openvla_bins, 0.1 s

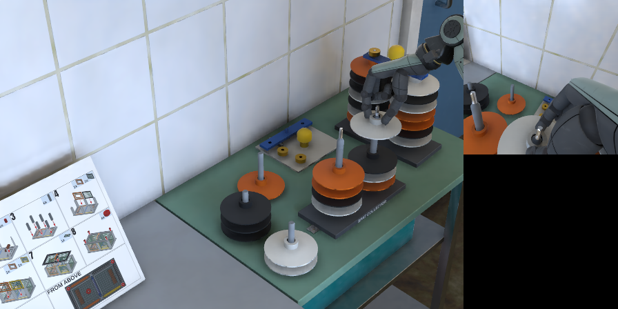R 341 -95 1790, -23 93 29, -77 -36 52, 14, tips 20 33 149, 21 77 150, 8 54 76, -14 51 67. Base. Camera 1213, -3 -81 -59

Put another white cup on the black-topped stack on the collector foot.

128 140 136 128 128 128 0 128 128 128 128 128 128 128 128 128 128 128 128 128 128 128
